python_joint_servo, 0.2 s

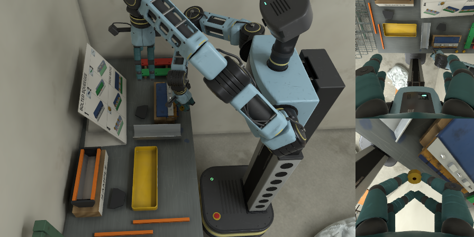R joints 82 46 -103 121 -96 89 -56, 332 -174 102, -19 -18 -97, 67 -74 0, 18, tips 18 -18 131, 19 17 131, -19 6 127, -19 -6 127. L joints 137 -6 -112 34 -41 115 -48, 475 17 544, 0 0 -100, 0 -100 0, 112, tips 19 66 131, 19 -66 131, -19 -66 131, -19 66 131. Torso joints 788. Base. Camera 417 683 1125, -4 -60 -80, -100 5 1
right.servo_j([1.434, 0.808, -1.797, 2.109, -1.683, 1.561, -0.986])
right.gripper.move(0.018)
right.move_thumb(0.018, -0.018, 0.131)
right.move_index(0.019, 0.017, 0.131)
right.move_middle(-0.019, 0.006, 0.127)
right.move_ring(-0.019, -0.006, 0.127)
left.servo_j([2.399, -0.108, -1.959, 0.590, -0.721, 2.010, -0.844])
left.gripper.move(0.112)
left.move_thumb(0.019, 0.066, 0.131)
left.move_index(0.019, -0.066, 0.131)
left.move_middle(-0.019, -0.066, 0.131)
left.move_ring(-0.019, 0.066, 0.131)
torso.move(0.788)
base.move(0.000, 0.000, 0.000)

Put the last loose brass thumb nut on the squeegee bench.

right.servo_j([1.366, 0.860, -1.754, 2.132, -1.637, 1.480, -0.480])
right.gripper.move(0.004)
right.move_thumb(0.018, -0.005, 0.126)
right.move_index(0.015, -0.003, 0.122)
right.move_middle(-0.019, -0.002, 0.123)
right.move_ring(-0.019, 0.001, 0.123)
